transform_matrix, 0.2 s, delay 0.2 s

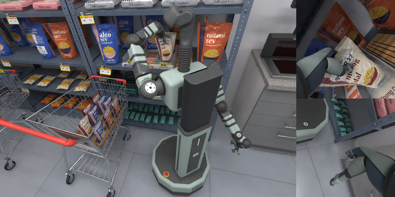R -214 -355 447, -19 -13 -97, 94 -30 -15, 81, tips 13 -10 103, 18 89 104, 3 90 105, -11 90 102. L 535 -153 1095, 19 -18 -97, -70 66 -26, 5, tips 13 -30 104, 18 -49 105, 4 -47 105, -10 -43 103. Base. Camera -583 460 1631, 70 -26 -67, -41 -91 -8
right matrix: 0.273 0.943 -0.191 -0.214 0.946 -0.299 -0.126 -0.355 -0.176 -0.146 -0.973 0.447; gripper: 0.081; thumb: 0.013 -0.010 0.103; index: 0.018 0.089 0.104; middle: 0.003 0.090 0.105; ring: -0.011 0.090 0.102
left matrix: -0.685 -0.705 0.185 0.535 -0.728 0.661 -0.180 -0.153 0.004 -0.258 -0.966 1.095; gripper: 0.005; thumb: 0.013 -0.030 0.104; index: 0.018 -0.049 0.105; middle: 0.004 -0.047 0.105; ring: -0.010 -0.043 0.103
base: 0.000 0.000 0.000

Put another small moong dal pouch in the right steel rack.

right matrix: 0.273 0.943 -0.191 -0.214 0.946 -0.299 -0.127 -0.355 -0.177 -0.146 -0.973 0.447
left matrix: -0.737 -0.655 0.170 0.544 -0.676 0.712 -0.190 -0.151 0.004 -0.255 -0.967 1.083; gripper: 0.002; thumb: 0.013 -0.033 0.103; index: 0.018 -0.048 0.105; ring: -0.010 -0.043 0.102
